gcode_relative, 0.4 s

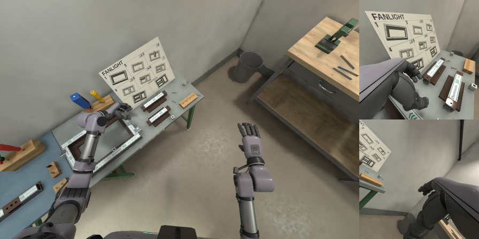R 402 -292 197, 61 -6 -79, 79 14 60, 96, tips 15 -12 123, 26 105 124, 5 106 125, -16 106 122, -40 102 103. L 512 332 118, 4 -60 -80, -98 -18 8, 48, tips 15 -16 124, 23 -79 125, 5 -79 125, -14 -79 122, -35 -78 110. Base. Camera 216 4 845, 36 3 -93, 8 -100 0

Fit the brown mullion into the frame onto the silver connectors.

T2 G91 G1 X65.0 Y-49.4 Z4.9 A1.6 B-1.7 C16.6 S44.6
T2 M100 (thumb) 0.1 -1.0 0.0
T2 M100 (index) 0.3 3.2 0.0
T2 M100 (middle) 0.0 0.1 0.0
